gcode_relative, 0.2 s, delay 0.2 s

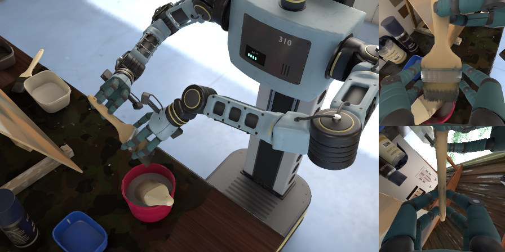R 510 -238 302, 86 47 21, -48 57 67, 8, tips 19 -12 131, 19 13 131, -19 12 130, -19 -10 130. L 488 -152 221, 48 -57 -67, -86 -47 -22, 70, tips 19 42 131, 19 -44 131, -19 -43 131, -19 41 131. Camera 870 358 985, -50 -43 -75, -65 76 0

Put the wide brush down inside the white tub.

T1 G91 G1 X0.0 Y0.0 Z0.0 A0.0 B0.0 C0.0 S0.0
T2 G91 G1 X0.0 Y0.0 Z0.0 A0.0 B0.0 C0.0 S100.0
T2 M100 (thumb) 0.0 15.8 0.0
T2 M100 (index) 0.0 -13.7 0.0
T2 M100 (middle) 0.0 -14.1 0.0
T2 M100 (ring) 0.0 14.8 0.0
